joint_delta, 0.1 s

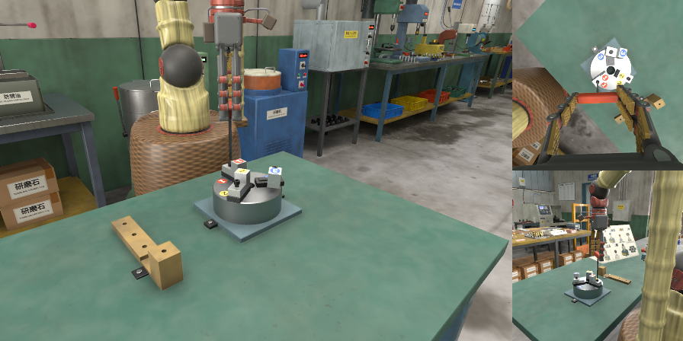R joints -9 -20 33 109 0 58 110, 414 62 225, 0 0 -100, 98 -19 0, 79. Torso joints 154. Camera 1087 -90 388, -87 28 -41, 30 96 2

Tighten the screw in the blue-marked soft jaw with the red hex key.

R491509490486498519259490
